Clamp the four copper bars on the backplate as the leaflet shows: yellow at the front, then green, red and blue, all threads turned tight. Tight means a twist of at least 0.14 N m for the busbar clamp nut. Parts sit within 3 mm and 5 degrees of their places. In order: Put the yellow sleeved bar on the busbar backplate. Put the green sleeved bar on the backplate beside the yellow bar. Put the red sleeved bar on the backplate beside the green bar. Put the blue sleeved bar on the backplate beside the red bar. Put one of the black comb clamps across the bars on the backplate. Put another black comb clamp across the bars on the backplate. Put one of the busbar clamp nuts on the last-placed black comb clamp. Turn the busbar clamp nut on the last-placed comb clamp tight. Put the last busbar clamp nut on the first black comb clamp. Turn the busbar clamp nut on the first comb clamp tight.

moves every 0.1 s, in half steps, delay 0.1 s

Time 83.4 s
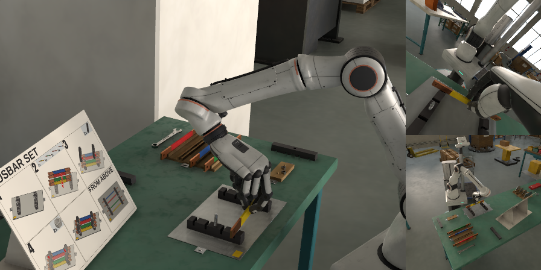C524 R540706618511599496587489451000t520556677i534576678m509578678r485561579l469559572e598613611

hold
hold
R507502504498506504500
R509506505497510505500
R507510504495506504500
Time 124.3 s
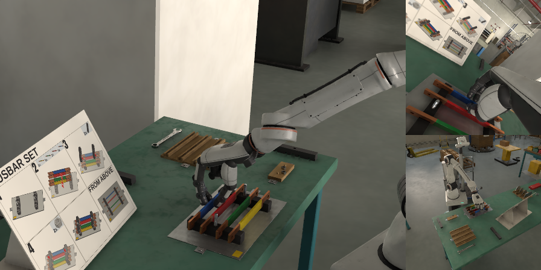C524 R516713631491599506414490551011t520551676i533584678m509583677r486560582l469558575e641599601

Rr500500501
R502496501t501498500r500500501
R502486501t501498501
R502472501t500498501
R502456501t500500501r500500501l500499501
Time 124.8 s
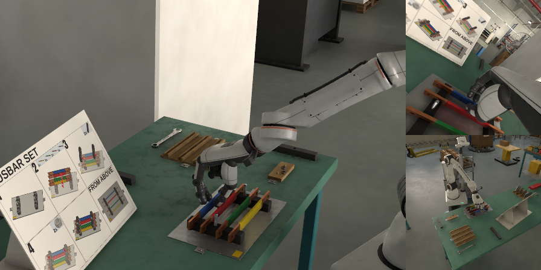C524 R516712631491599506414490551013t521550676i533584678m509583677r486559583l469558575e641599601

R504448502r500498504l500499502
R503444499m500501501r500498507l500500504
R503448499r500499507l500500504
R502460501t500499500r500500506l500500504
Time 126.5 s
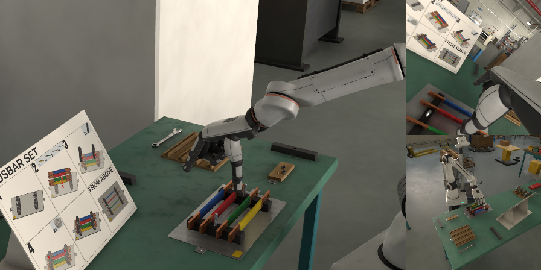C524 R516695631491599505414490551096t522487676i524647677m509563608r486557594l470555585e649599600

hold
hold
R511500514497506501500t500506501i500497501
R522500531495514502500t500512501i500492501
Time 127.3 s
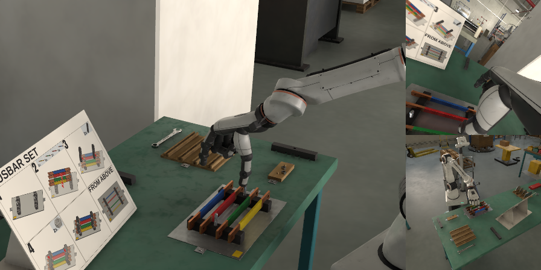C524 R526696645488599500428491569072t521504677i521632678m509562606r486557594l470555585e654600598

R573504594488544510500t500513500i500488500
R575504595490544511500t500511500i500488500
R575504595492544512500t500510500i500489500
R575504595494544512500t500509500i500488500
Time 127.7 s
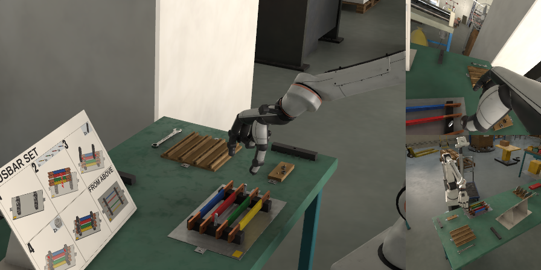C524 R539697663479598496452493587052t521517677i521618678m509562606r486557594l470555585e658601594

R575504595496544512500t500509500i500488500
R575504595496546512500t500509500i500488500
R575504595497546514500t500509500i500488500
R576504593498544513500t500510500i500494500
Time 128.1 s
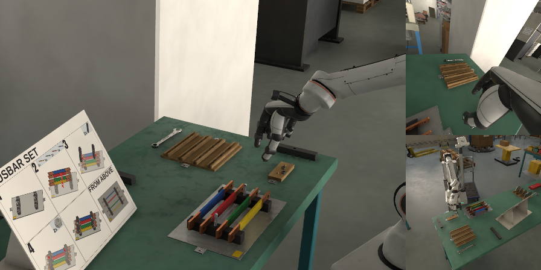C524 R556698686466594500488496599031t521529677i521602678m509561605r486557594l470555585e657601589

R576504593500544513500t500508500i500494500
R576504593502546514500t500504500i500496500
R575506590504546513500t500500499i500497499
R572504588504546513500t501507498i501491498m500500498r499501498l501501498
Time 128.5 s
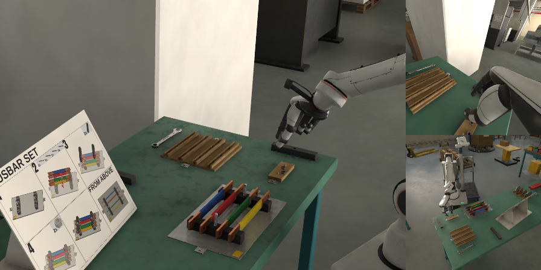C524 R570699705458590510517498598021t521536677i522597678m509561605r486557594l470555585e653601589

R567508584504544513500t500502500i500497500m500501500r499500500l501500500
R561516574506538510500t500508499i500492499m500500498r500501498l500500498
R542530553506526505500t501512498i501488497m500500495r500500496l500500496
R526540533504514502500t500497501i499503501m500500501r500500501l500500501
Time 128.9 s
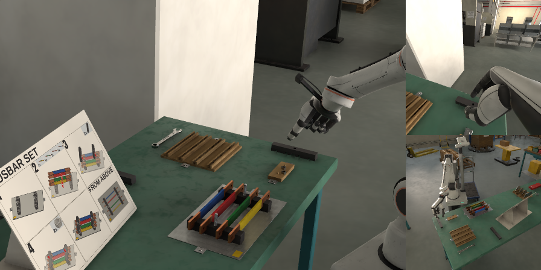C524 R583702723454585524545499589012t522542676i522590677m509562604r486557593l470555583e646600596

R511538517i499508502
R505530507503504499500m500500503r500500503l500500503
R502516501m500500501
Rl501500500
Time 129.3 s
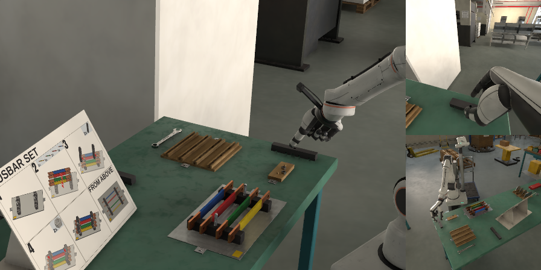C524 R586710726455585527549498587019t521538677i522594678m509562605r486557594l469555585e643599603

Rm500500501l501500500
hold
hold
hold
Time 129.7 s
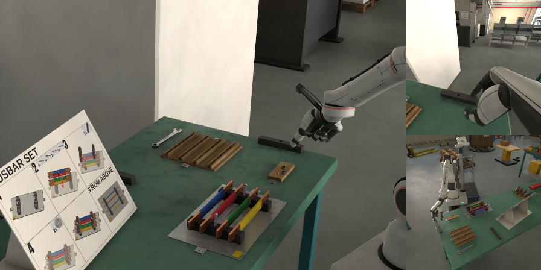C524 R586710726455585528549497587020t521537677i522595678m509562606r486557594l470555584e642599603

hold
R501500498
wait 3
R500484500
R499466502
R492452512500498500500
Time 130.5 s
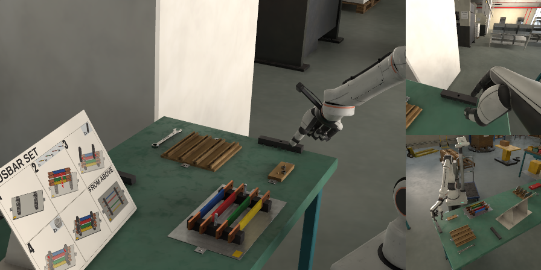C524 R586707726455585528549497587020t521537677i522595678m509562606r486557594l470555584e643599601

R481452524
R467474544500498500500
R457500557500496500500
R467526548
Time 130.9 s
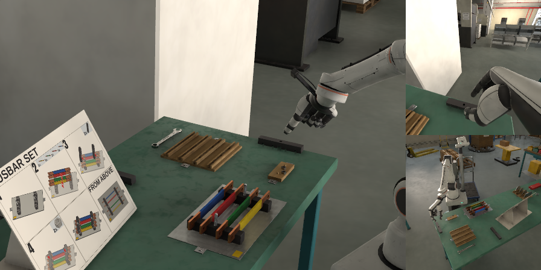C524 R579701735455585526547498588020t521537677i522595678m509562606r486557594l470555584e640600608

R481540528
R492538512
R496526503
R501514498
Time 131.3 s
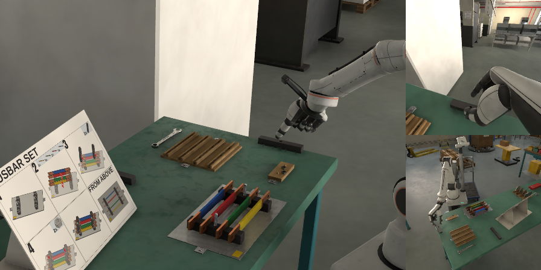C524 R576709739454585526547498589020t521537677i522595678m509562606r486557594l470555584e636601615

hold
hold
hold
hold
R501510498
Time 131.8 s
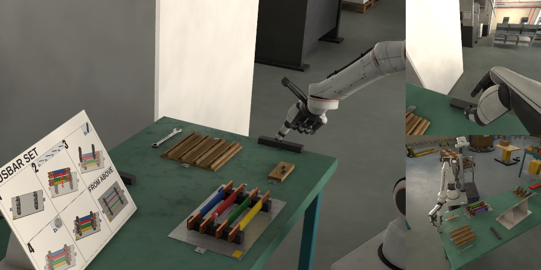C524 R576710739454585527547497588020t521537677i522595678m509562606r486557594l470555584e635601616

R501524498499500497500
R500530500
R500526500
R501524498
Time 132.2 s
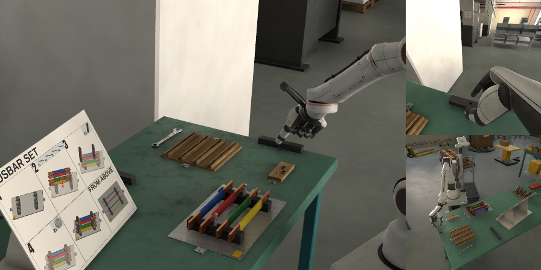C524 R576714739455586526547497588020t521537677i522595678m509562606r486557594l470555584e634601618

R501518498
R501510498
hold
hold
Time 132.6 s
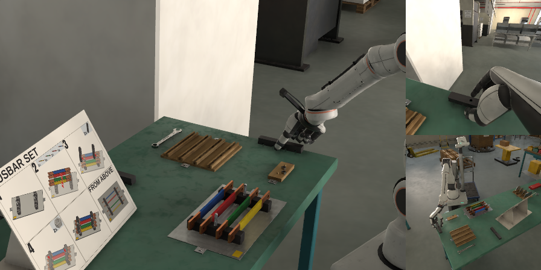C524 R576718739455585526547497588019t522538677i522595678m509562606r486557594l470555584e632602620

hold
Rt499506500i500494500
hold
Rt499506500i500493500
Rt499506500i500493500
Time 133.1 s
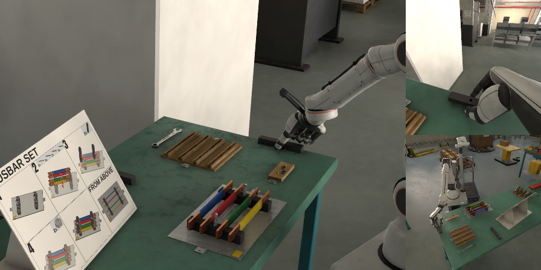C524 R576718739455585526547497588012t522542677i522590679m509562606r486557594l470555584e632602620

Rt499505500i500493500
Rt499502499i500499499
Rt499505498i501494498m500500499r500500499
Rt500508497i502491497m500500496r500500496l500501497
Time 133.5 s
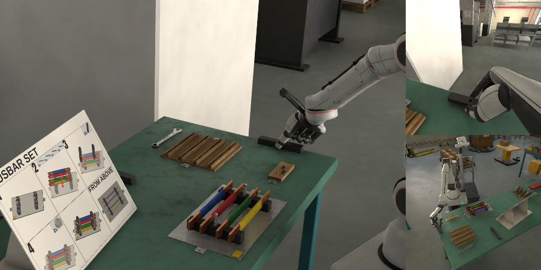C524 R576718739455585526547497588009t522544677i522587679m509562606r486557594l470555584e633602620

Rt500509498m500499495l501501496
Rt499508498i501492498m500500495r500500496
Rm500500495r500500496l501501496
Rt500509497i501491497m500500495r500500496
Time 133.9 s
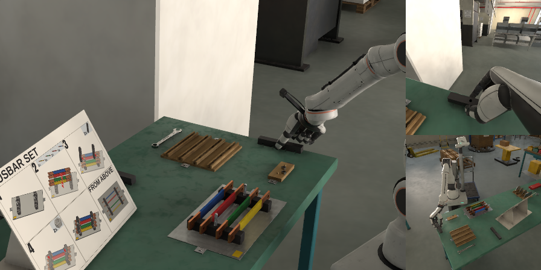C524 R576718739455585526547497588008t522545677i522585678m509562600r486557589l470557580e632602620

Rt500508498i501492498m500500496r500501496l500501497
Rt500505499i501495499m500500496r500501496l500501497
Rt499505499i500496499m500501497
R502492501r499502499l500500499
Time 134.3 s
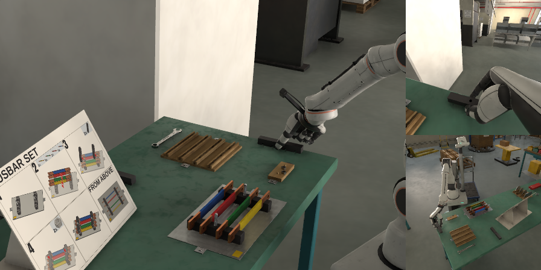C524 R576718739455585526547497588008t522544677i522585679m509562595r486558584l470558576e632602620

R502476501m500500501l500499501
R502456501t501505499r500501501
R501440498t501506499r500500501
R499424493t501507498i501494498m500500499r500500499l501500500
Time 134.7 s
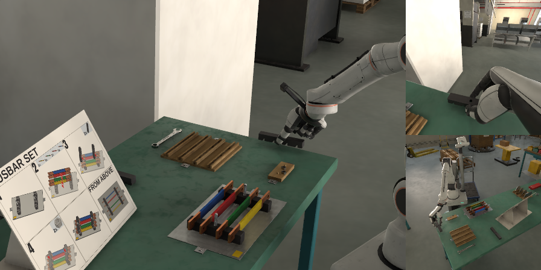C524 R576712739455585526547497588008t521544677i522586679m509562595r486559584l469557577e634601618

R494414481500500500500t501508498i501493498m500501498l501501499
R485426459t501508498i501492498m500501497r500501497l501501498
R473452430t501509498i501491497m500501496r500501497l500501497
R465480410r500501497
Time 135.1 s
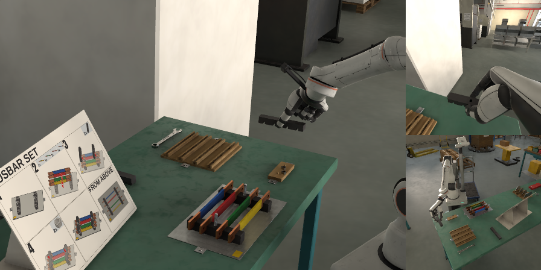C524 R574696732455585527547497588008t522545676i522586679m510564593r486560583l469558575e640600607

R461496404m500500497r499501497l500501498
R461500401497500501500
R462502402
R462502402
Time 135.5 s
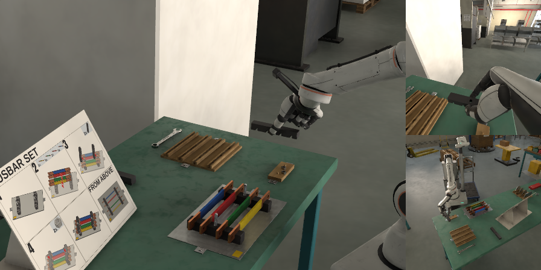C524 R566694711456585528548496587008t522545677i522585678m510564590r485560580l469559573e647599597

R460502403
R460502403
R462502402
R462500402t502510498r500501499
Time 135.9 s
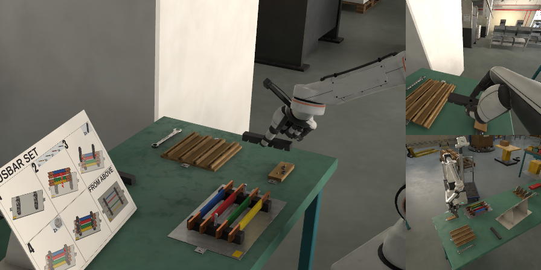C524 R557695687456585528549496587008t522545677i522585678m510564589r485560580l469559572e656600595

R461502404496500498500
R461502404
R460500403
R461500406
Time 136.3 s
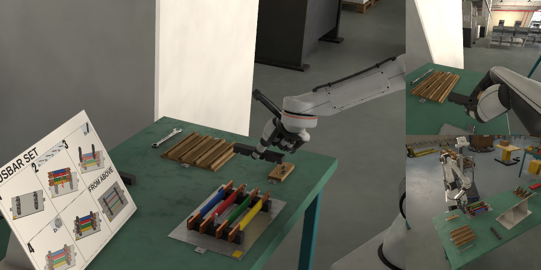C524 R549695666457586529550495587008t522545677i522585678m510564589r485561579l469559572e656600599

R461500408
R466508417
R472518432
R481524454
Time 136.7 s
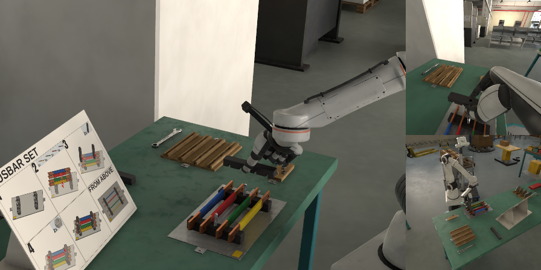C524 R541696647457586529549495587008t522545677i522585678m510564589r485561579l469559572e649599601

R489528477
R497522492
hold
hold
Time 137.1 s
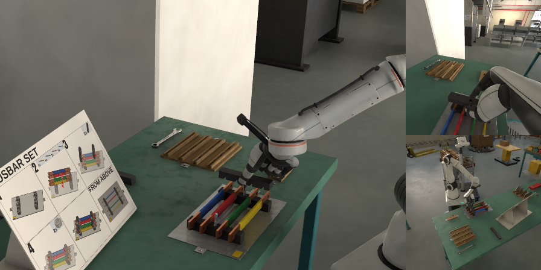C524 R540701644457586528549496587008t522545677i522585678m510564589r485561579l469559572e645599601

R502496501499500502500
hold
hold
R503504504497500501500
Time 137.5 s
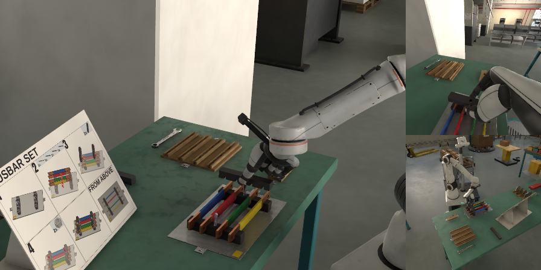C524 R540701644456586528549497587008t522545677i522585678m510564589r485561579l469559572e646599601

R504510505496498503500
R504512505
R504512502499500502500
R502514501
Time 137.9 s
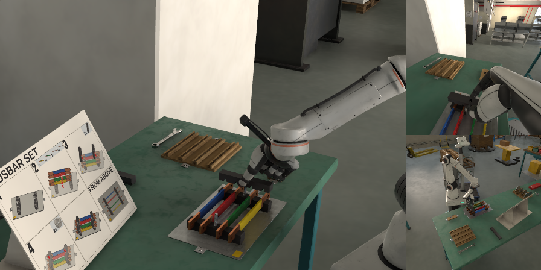C524 R540704645455585526548499588008t522545677i522585678m510564589r485561579l469559572e646599601

R502516501
R502518501
R502518501
R502518501
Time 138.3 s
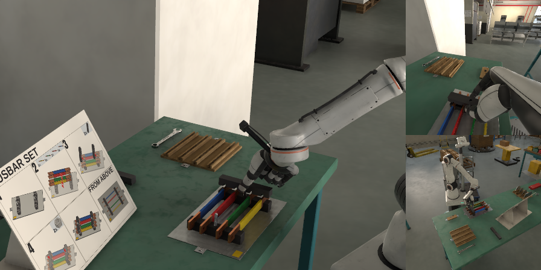C524 R540707645455585526549499587008t522545677i522585678m510564589r485561579l469559572e644599601

R502516501
R502508501
R502502501
hold
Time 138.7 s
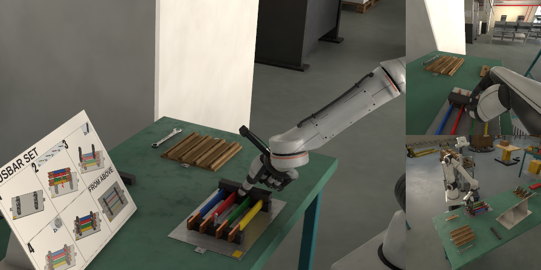C524 R540710645455585526548499588008t522545677i522585678m510564589r485561579l469559572e642599601

hold
Rt501507498i501493498
Rt500502499i500498499
Rt500499500i500501500
Rt500499500i500501500
Rt500498500i500502500
Rt500498500i500502500
Rt500495500i499506500m500499502r500499502l500499502
Rt499495500i499507500m500500503l500500504
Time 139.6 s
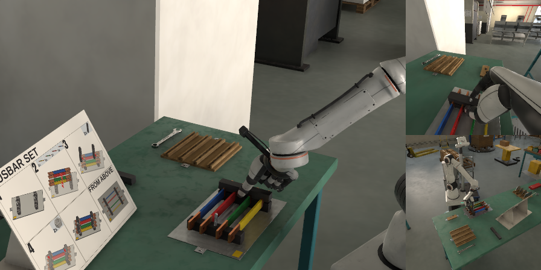C524 R540710645455585526548499587012t522542677i522588678m510564589r485561579l469559572e642599601

Rm499499510r500497508l500499505
Rm499499507r500498505l502497508
Rm500496507r500496506
Rm500498505r500498505l501499503
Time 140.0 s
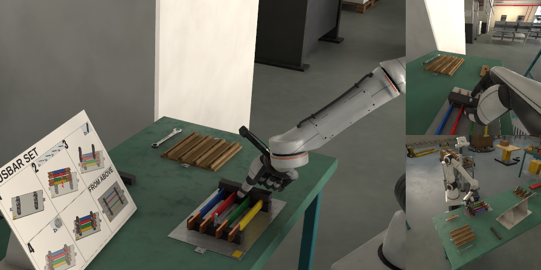C524 R540710645455585526548499587020t522538677i521596678m509562598r486558586l469556580e642599601

R502496501m500499505l500500503
R502480501500498500500r500500503
R498464504499492497500m500501502r500501502
R486454511496472491500m500501502r500501502l501500501
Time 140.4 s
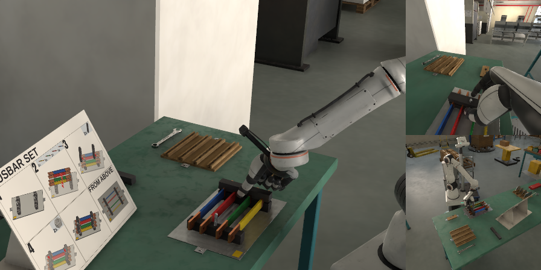C524 R540709645455585526548499588019t522537677i521596678m509560603r486556591l469556583e643599601

R469452518493450483500m500501502r500501502
R453462526495440479500m499502502
R441480528497440480500
R432492528501440480500
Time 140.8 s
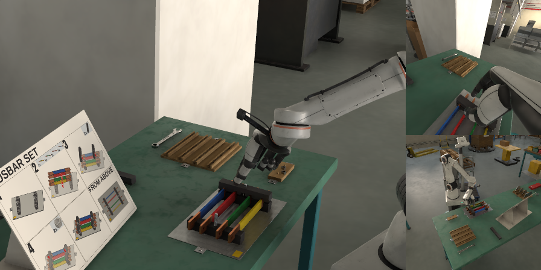C524 R534700647460591508517499599019t521537677i521596678m509561605r486557593l470556584e651600600

R432494528503440481500
R446496522505452487500
R462496517505464491500
R467496512504468493500
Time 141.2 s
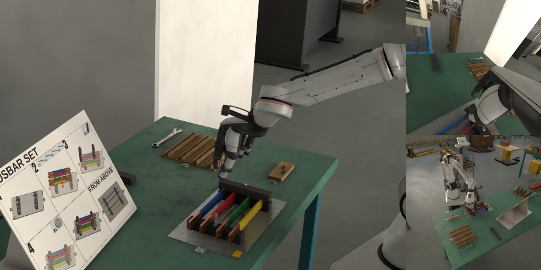C524 R520699652476597493472500596020t521537677i521596678m509562605r486557594l470556584e641599602

R467498512504470493500i501499500
R467500512505470494500
R467498512505470494500
R467498512505470494500
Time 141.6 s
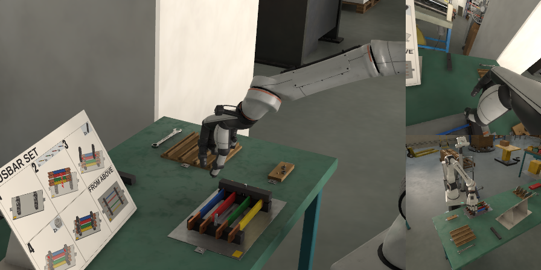C524 R512699654484598491449500586020t521537677i522596678m508562605r486557594l470556584e634600604

R467500512508470493500
R468498510507470495500
R467498508507470495500i499500500
R468498510507470495500
